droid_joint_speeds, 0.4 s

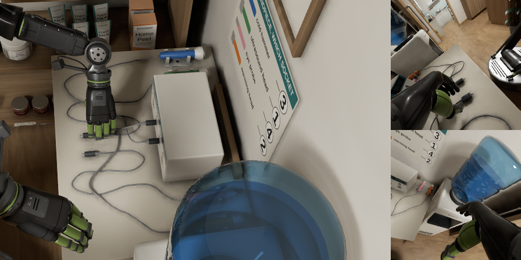R joints 109 18 -75 108 -103 103 -93, 426 3 377, 0 0 -100, 100 0 0, 96, tips 15 -12 123, 21 106 124, 4 106 125, -13 107 122, -28 104 102. L joints 42 72 -56 77 120 -71 -86, 407 417 41, -5 -4 -100, -25 97 -3, 26, tips 15 -26 124, 21 -67 125, 4 -67 125, -13 -68 122, -28 -70 109. Torso joints 435. Base. Camera 598 -342 1309, 6 53 -84, 99 8 12

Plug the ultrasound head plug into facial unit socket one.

[0.00, 0.00, 0.00, 0.00, 0.00, 0.00, 0.00, 0.00, 0.000, 0.000, 0.000, 0.000, 0.000, 0.000, 0.000, 0.000, 0.000, 0.000, 0.000, 0.000, 0.000, 0.000, 0.000, -0.12, -0.03, -0.01, -0.04, 0.01, 0.13, -0.09, 0.82, 0.001, -0.015, -0.002, 0.000, 0.009, -0.001, 0.000, 0.005, 0.001, 0.000, 0.011, 0.001, 0.001, 0.007, 0.000, 0.000, 0.000, 0.000, 0.000]
